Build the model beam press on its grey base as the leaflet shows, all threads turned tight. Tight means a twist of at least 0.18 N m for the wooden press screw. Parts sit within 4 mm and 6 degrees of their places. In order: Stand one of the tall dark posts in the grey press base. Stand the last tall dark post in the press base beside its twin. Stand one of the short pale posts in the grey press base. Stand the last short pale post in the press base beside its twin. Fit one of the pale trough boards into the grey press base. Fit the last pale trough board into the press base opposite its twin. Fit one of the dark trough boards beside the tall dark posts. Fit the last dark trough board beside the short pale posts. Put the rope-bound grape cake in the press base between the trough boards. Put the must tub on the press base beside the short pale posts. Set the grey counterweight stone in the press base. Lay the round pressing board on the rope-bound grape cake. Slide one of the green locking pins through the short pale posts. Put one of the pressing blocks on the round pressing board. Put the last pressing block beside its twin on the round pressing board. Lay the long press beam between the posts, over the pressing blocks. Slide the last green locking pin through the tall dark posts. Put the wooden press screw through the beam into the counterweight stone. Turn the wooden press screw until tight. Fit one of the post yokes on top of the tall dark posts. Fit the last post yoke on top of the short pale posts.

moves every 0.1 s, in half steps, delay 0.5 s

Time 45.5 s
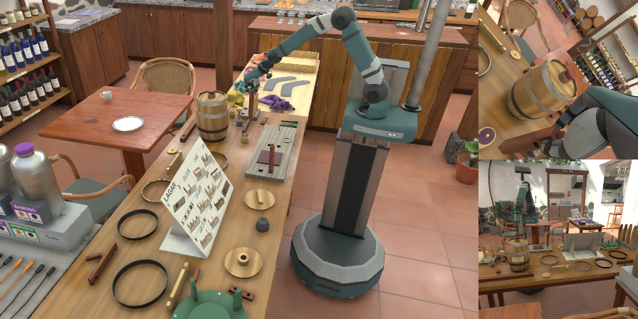C535 R514691666504598517403500525007t517530624i516559625m507545563e604588616

B558500504
Rt499519494i503482493 B553500506
B548500506
B542500505
B536500504
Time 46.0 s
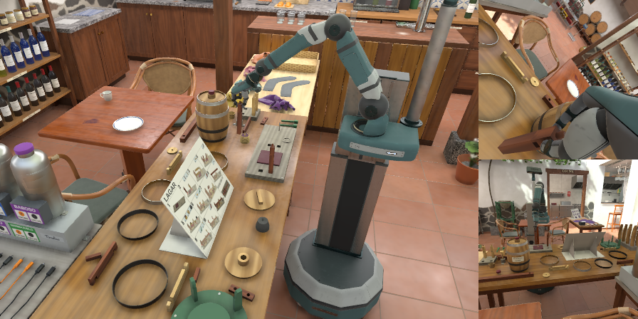C535 R500691627504598517403500522007t517530624i516559625m507545563e591588580

B529500503
B523500503
B516500502
B508500501
hold
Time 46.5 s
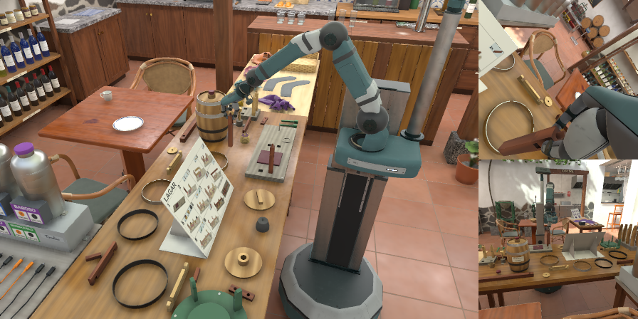C535 R490691599504598518402500521007t515530624i516559626m507545563e582588556

hold
hold
hold
R532516503500502500500 B500500500
R565532509500506500500
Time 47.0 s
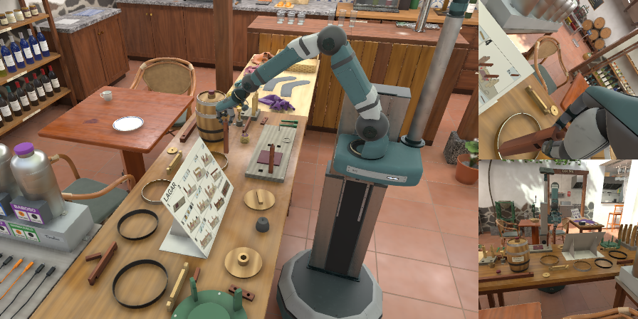C535 R487691589503598518402500520007t515530624i516559626m507545563e580588548

R580536508502508502500
R584538505502508502500
R584542505502508500500
R584544503500508500500
R584542501500508500500
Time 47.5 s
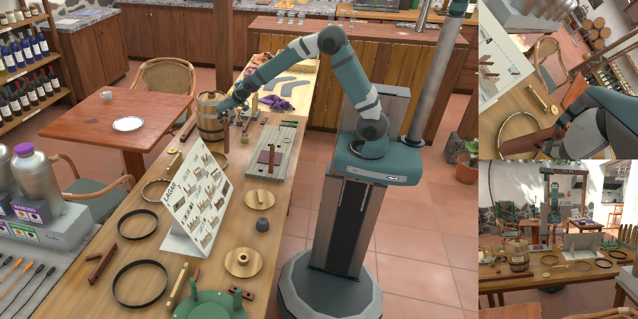C535 R491694591504598518402500521007t515530624i516559626m507545563e582587548

R581540498502508500500
R567532497
R553524497500504498500
R530514499
hold
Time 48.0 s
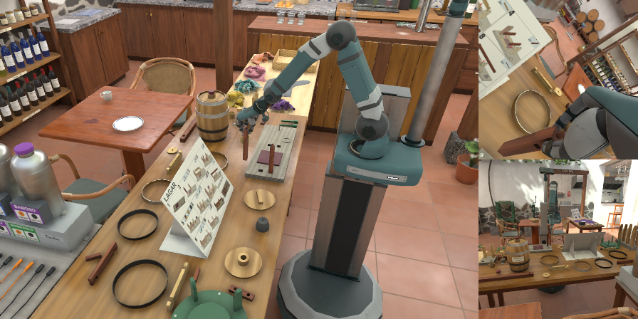C535 R514705591503598518404498529007t515530624i516559626m507545563e589584549

hold
hold
R500500502500500500500
B499500500
B491500500
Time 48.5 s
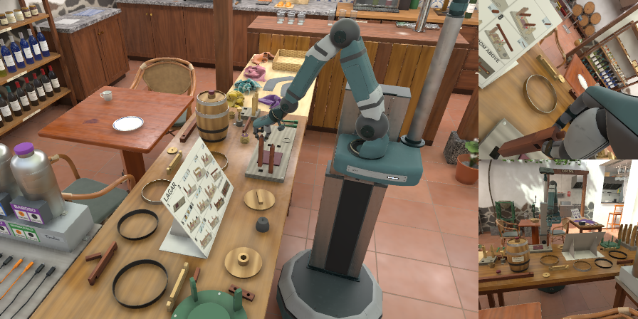C535 R528711590505598519406498533007t515530624i516559626m507545563e591583550

B478500500
B471500500
B475500499
B488500499
hold
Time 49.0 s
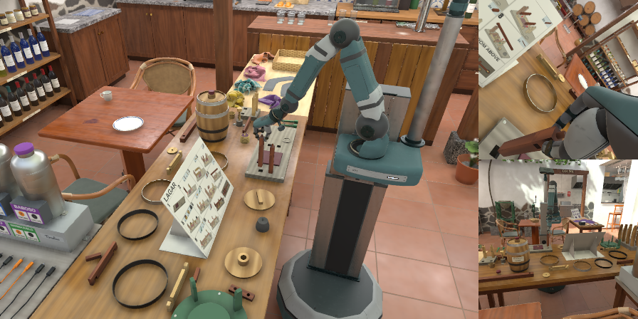C535 R528712591505598519406498533007t515530624i516559626m507545563e591583551

hold
hold
hold
hold
hold
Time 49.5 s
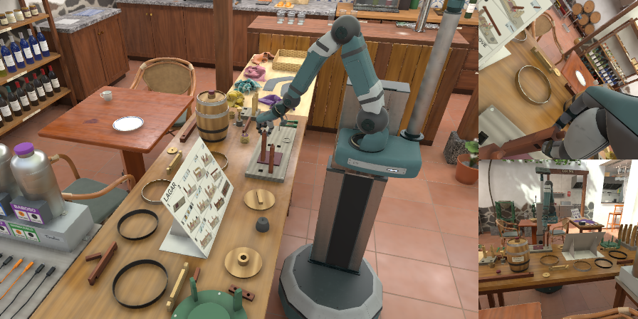C535 R531712601505598519406498533007t515530624i516559626m507545563e594583561

Rt502519494
hold
hold
R492504477498496500500
R486508456496492498500
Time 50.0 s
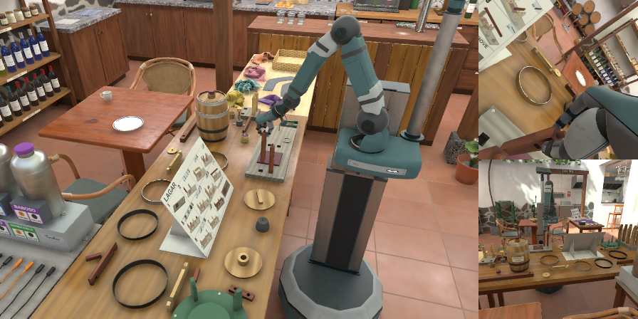C535 R531712601505598519406498533007t515530624i516559626m507545563e594583560

R487512454496492498500
R490516463498492500500
R494518475
R497518486498498500500
R499512494
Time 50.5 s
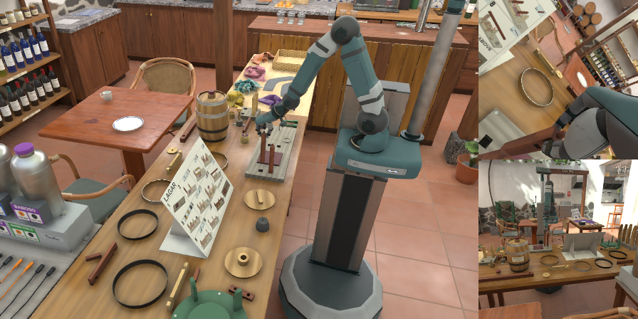C535 R530712596505598518405499530007t515530624i516559626m507545563e593584559

hold
hold
hold
R500502500
R500508500
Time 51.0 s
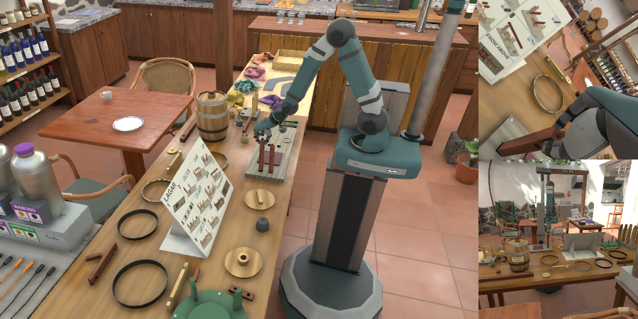C535 R528717591505598517404500527007t515530624i516559626m507545563e589585559

R500510500
R500510500
R500510500
R500510500
R500508500
R500508500
